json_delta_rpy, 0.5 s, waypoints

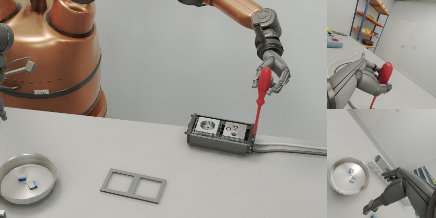R 595 113 142, 0 0 -100, 100 0 0, 81, tips 13 -10 103, 18 89 104, 3 90 105, -11 90 102. L 417 716 209, 83 -48 -29, -50 -87 0, 16, tips 13 -19 104, 13 -59 106, 5 -36 62, -8 -33 55. Camera 1452 640 987, -76 -12 -64, -16 99 0

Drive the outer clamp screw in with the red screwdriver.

{"right": {"position": {"x": 0.0, "y": 0.2, "z": 0.0}}, "left": {"position": {"x": 8.5, "y": -4.6, "z": 0.5}, "rotation": {"roll": 0.0, "pitch": 0.0, "yaw": 1.5}, "grip": 0.19, "thumb": {"thumb_x": -0.2, "thumb_y": -0.2, "thumb_z": 0.0}, "index": {"index_x": -0.4, "index_y": 0.3, "index_z": -0.6}, "middle": {"middle_x": 0.0, "middle_y": 0.1, "middle_z": 1.1}, "ring": {"ring_x": 0.0, "ring_y": 0.0, "ring_z": 0.2}}}
